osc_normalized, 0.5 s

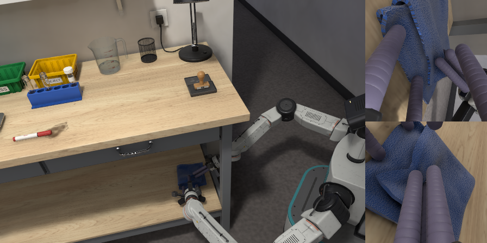R 756 206 286, 62 63 -46, 33 33 89, 8. L 752 275 280, 59 -73 -34, 21 -27 94, 69. Camera 97 1112 1605, 48 -61 -64, -83 -56 -9

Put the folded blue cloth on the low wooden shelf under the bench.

[-0.017, 0.005, 0.004, 0.000, 0.000, 0.000, 1.00, 0.000, 0.000, 0.000, 0.000, 0.000, 0.000, -0.19]
